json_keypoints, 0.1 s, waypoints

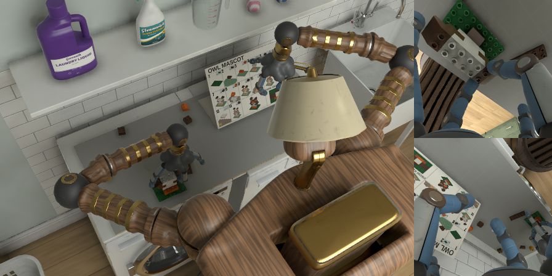R 528 -323 383, 0 0 -100, 0 100 0, 44, tips 0 -32 179, 146 0 158, 0 32 179, -146 0 158. L 514 99 94, 0 0 -100, 100 -2 0, 24, tips 0 22 177, 115 0 177, 0 -22 178, -116 0 176. Base. Camera -270 503 1674, 46 -31 -83, -50 -87 5
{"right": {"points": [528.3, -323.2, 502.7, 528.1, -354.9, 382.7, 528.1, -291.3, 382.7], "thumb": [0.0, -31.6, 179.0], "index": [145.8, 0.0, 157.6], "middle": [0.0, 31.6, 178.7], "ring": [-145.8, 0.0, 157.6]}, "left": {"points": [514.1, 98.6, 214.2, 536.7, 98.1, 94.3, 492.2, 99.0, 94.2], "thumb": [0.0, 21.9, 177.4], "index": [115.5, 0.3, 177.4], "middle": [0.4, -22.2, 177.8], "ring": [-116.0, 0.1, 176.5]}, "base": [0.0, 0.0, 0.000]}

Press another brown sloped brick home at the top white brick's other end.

{"right": {"points": [529.3, -322.5, 502.5, 529.1, -354.2, 382.5, 529.1, -290.7, 382.5], "index": [146.5, 0.0, 157.0], "middle": [0.0, 31.2, 178.3], "ring": [-146.5, 0.0, 157.0]}, "left": {"points": [515.4, 98.1, 213.7, 530.0, 98.3, 93.6, 499.9, 99.0, 93.7], "thumb": [0.0, 15.8, 174.4], "index": [115.4, 0.3, 177.5], "middle": [0.4, -13.3, 173.8], "ring": [-116.1, 0.1, 176.2]}, "base": [0.3, 0.6, 0.000]}
